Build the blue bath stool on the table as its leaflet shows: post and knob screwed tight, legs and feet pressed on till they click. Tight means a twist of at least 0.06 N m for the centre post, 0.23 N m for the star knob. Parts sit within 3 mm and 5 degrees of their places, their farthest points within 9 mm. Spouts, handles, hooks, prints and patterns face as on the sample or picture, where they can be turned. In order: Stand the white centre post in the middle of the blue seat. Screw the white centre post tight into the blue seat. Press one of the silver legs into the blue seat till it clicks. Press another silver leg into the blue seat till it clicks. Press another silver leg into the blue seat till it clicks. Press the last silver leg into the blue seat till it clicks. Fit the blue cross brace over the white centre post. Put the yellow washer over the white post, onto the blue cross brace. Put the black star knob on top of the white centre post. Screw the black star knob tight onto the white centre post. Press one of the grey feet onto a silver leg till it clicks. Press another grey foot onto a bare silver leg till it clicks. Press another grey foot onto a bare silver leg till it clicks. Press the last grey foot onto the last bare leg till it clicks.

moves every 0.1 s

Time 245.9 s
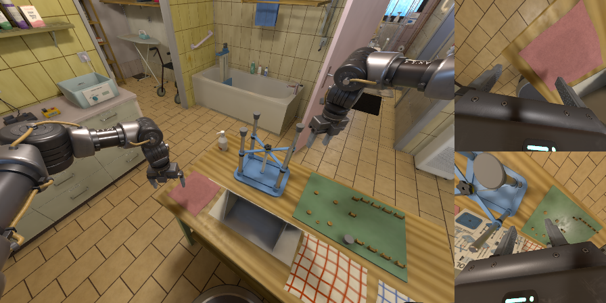C545 R586613365500600504597500524058e613527310 L435657351500600500600500505110e394563314

R524532454498485499500e537512476
R524532454498486499500
R523532454498486499494
R521531455498486499500
R521531454498485499500
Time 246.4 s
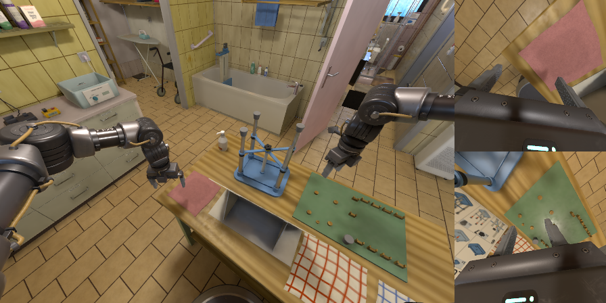C545 R597628343501600501588499547052e630534298 L435657351500600500600500505110e394563314

R520531453498485499500
R519532452498485499500e526524472
R518532452498486499500e525525471
R518532453498486499500e524528469
R518533454498486499500e521525470
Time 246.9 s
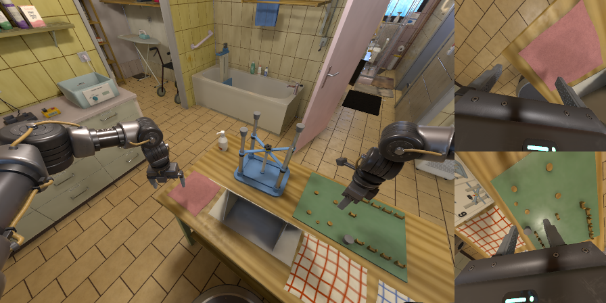C545 R606644321502600499574499567052e643545284 L435657351500600500600500505110e394563314

R517535456498486499500e519525470
R515535460498487499500e514524473
R513535466498490499500
R509531478499494500500
R506527487500497500500
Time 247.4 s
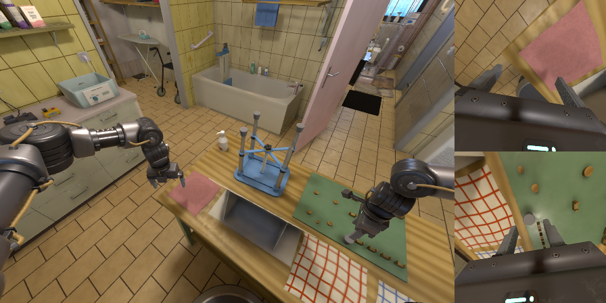C545 R613660303504600496560501580052e649556274 L435657351500600500600500505110e394563314

R502517495
hold
hold
hold
R500500500
hold
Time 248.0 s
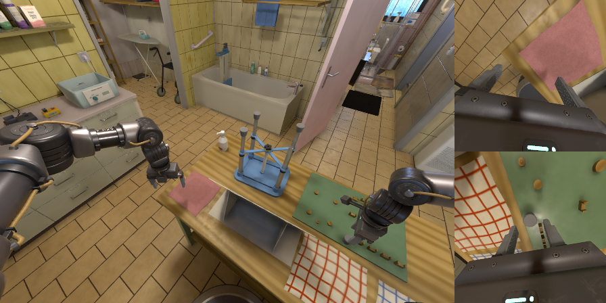C545 R614665302503600497559500580052e649558273 L435657351500600500600500505110e394563314

R500505499
R500515498
R501522498e497514503
R501523499
R501520499
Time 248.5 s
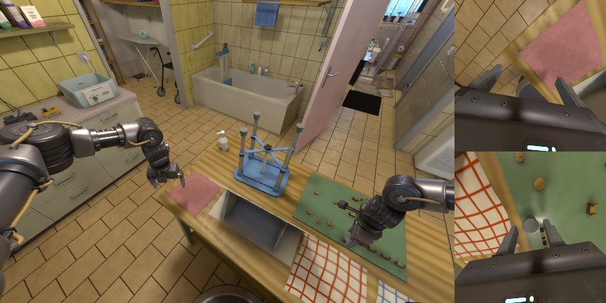C545 R614673301503600497560501580052e648562274 L435657351500600500600500505110e394563314

R501518499
R500514499
hold
R500502500
hold
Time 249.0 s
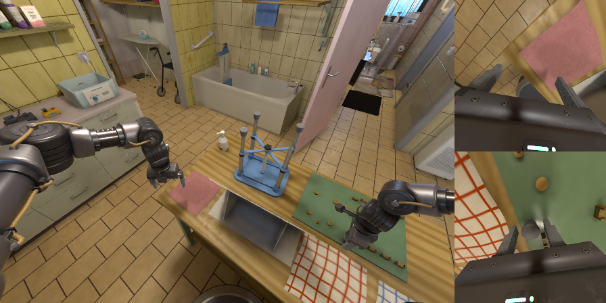C545 R614677301503600497559501580052e647565276 L435657351500600500600500505110e394563314

R500500500500500500497
hold
hold
R500499500500500500497
hold
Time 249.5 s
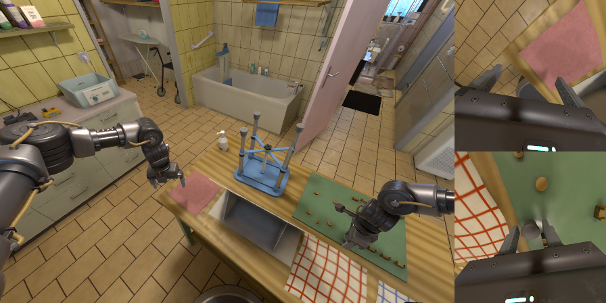C545 R614677301503600497559501580047e647565276 L435657351500600500600500505110e394563314

R500500500500500500497
R500500500
R500500500500500500497
hold
R500500500500500500497
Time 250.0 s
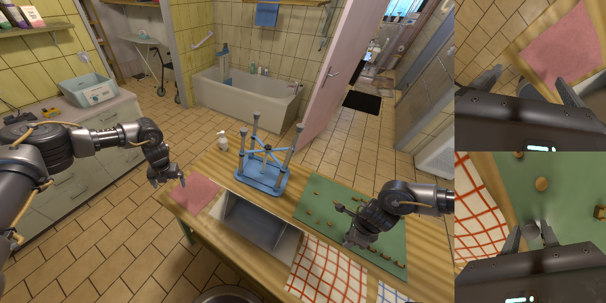C545 R614677301503600497559501580038e647565276 L435657351500600500600500505110e394563314

hold
R500500500500500500497
hold
R500500499500500500497
hold
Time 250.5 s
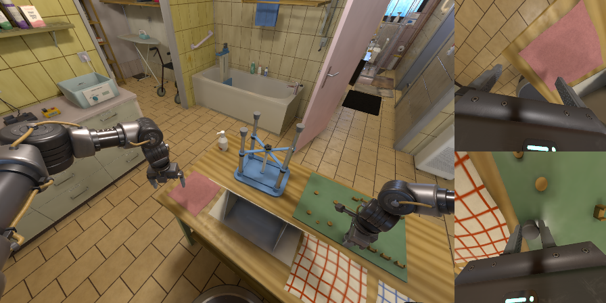C545 R614677301503600497559501580033e647565276 L435657351500600500600500505110e394563314

R500500499500500499497
R500500500
hold
R500493500500500500497
R500482500
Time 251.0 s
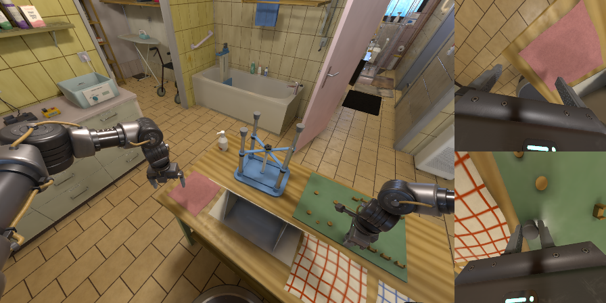C545 R614677301504600497559500580031e647565276 L435657351500600500600500505110e394563314

R496469503
R491460508
R483454517
R476452524500500500500e493479519
R471453529e487478528
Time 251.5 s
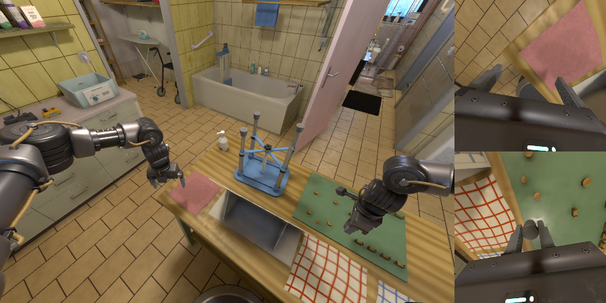C545 R607656308504600497559500580030e647557277 L435657351500600500600500505110e394563314

R468455531500499500500e482478533
R466456532e478477535 Le500498500
R465458533e474470537
R466459533e470464536
R466457534e468459533
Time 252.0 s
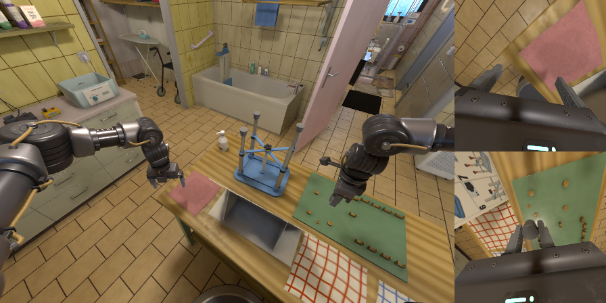C545 R593637322504600497559500581030e636544293 L435657351500600500600500505110e394563314

R466458532e466458529
R466458532e465459525
R466458532500499500500e465464522
R466458532e463464519
R466458533e460463517
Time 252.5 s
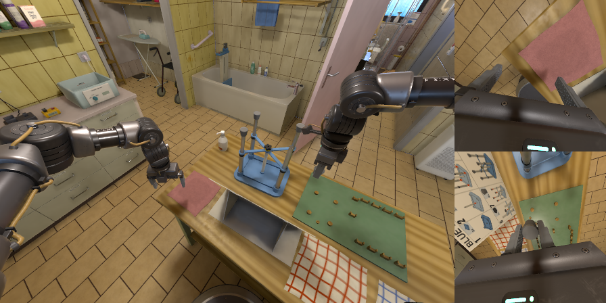C545 R577617337504600497558500581030e619525305 L435657351500600500600500505110e394563314

R466458533e459466515
R468461531e460473513
R470466529500499501500e460474510
R472472527e460476508
R474479525e462483509
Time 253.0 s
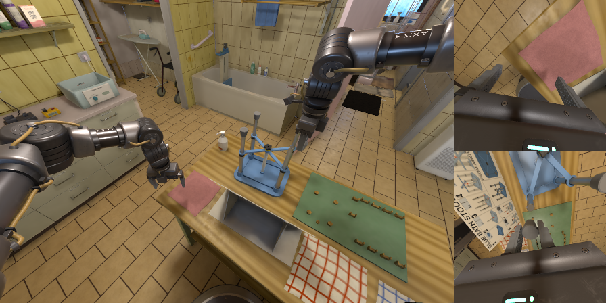C545 R562599352504600497557501582030e599511311 L435657351500600500600500505110e394563314

R479492520500500500500
R487507513
R495515506
R499511502
hold
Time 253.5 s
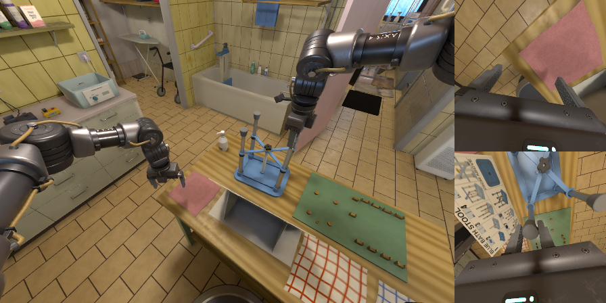C545 R556601358504600497558501582030e591512315 L435657351500600500600500505110e394563314

hold
hold
R502503500
R505507500
R505510499
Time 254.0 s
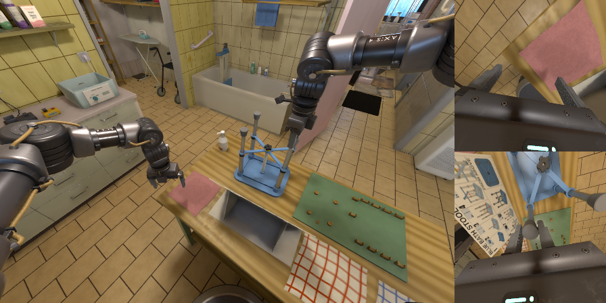C545 R557602358504600497558501582030e592513315 L435657351500600500600500505110e394563314

R503510499
R500511500
R499512500
R500509500500500500508
hold
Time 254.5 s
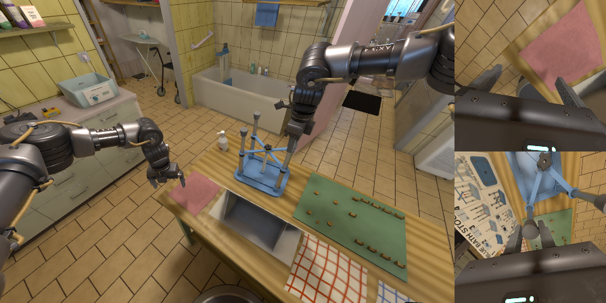C545 R557607358504600497557501582032e593516316 L435657351500600500600500505110e394563314

hold
hold
hold
hold
R500505500500500500504
R500510500
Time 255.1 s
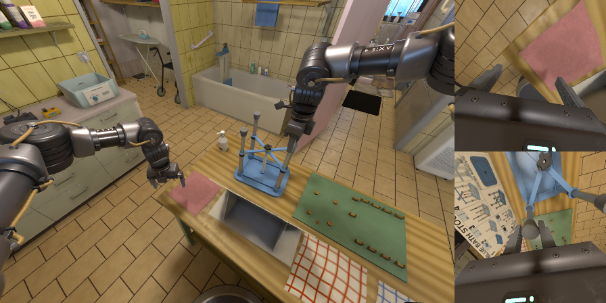C545 R557607358504600497557501582033e593516317 L435657351500600500600500505110e394563314

R500513501
R501513501
R501515501
R502516501
hold
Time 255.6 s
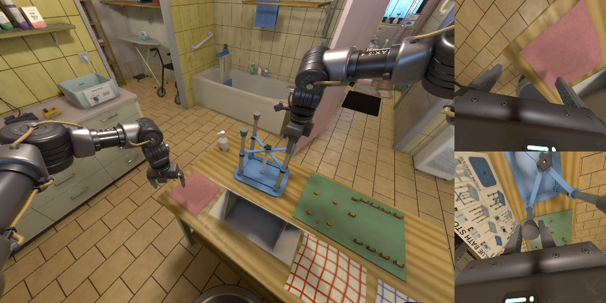C545 R557609359504600498558500582032e593518318 L435657352500600500600500505110e395563315

R502516501
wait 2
R501510501
R501504500
R501498499
R500494499
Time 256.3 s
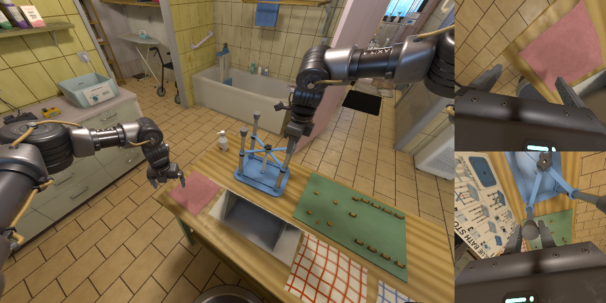C545 R557609358503600498558500582032e593517317 L435657351500600500600500505110e394563314

R500493499
hold
hold
hold
R500496499
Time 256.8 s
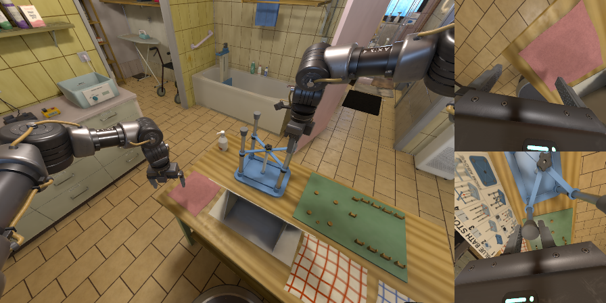C545 R557608358504600496558501582032e593517317 L435657351500600500600500505110e394563314

hold
R500499499
R499503499
R499505499501500500526
Re498499500
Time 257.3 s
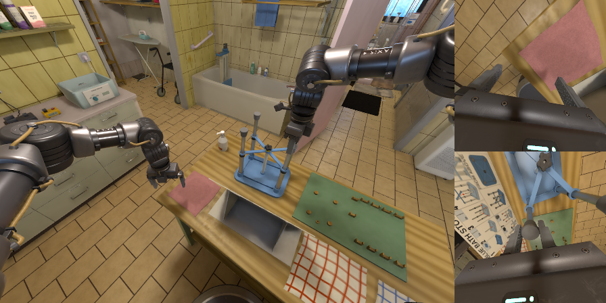C545 R557608358504600497557500582032e593517317 L435657351500600500600500505110e394563314

hold
hold
hold
hold
R501495499
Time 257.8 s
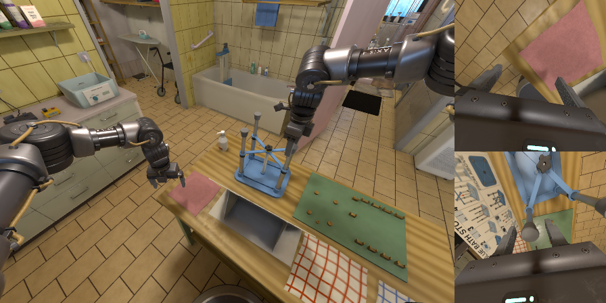C545 R557609358504600497557500582058e593516317 L435657351500600500600500505110e394563314

R500485500
R499475499
R499470495
R499470484
R501474470
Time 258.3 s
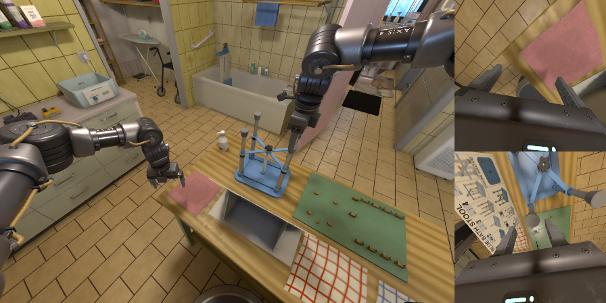C545 R557598356504600497558500582058e594510313 L435657351500600500600500505110e395563314

R502478458e522482480
R503482452e524482478
R502486455e518479478
R501489464e512482481
R501493477e507488487
